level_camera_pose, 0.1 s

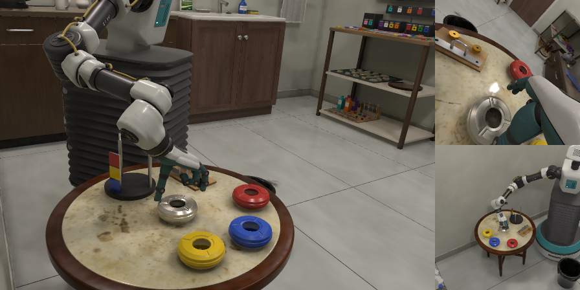R -61 454 804, 2 100 1, 83 -2 55, 96, tips 15 -12 123, 24 106 124, 6 106 126, -10 40 66, -22 39 59. Base. Camera 1030, 2 38 93, 100 -6 0
R485614451502600501583498555096t500500500i500500500m500500500r500500500l500500500 B500500500

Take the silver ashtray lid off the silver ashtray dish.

R484615451502600501583498555096i500500501
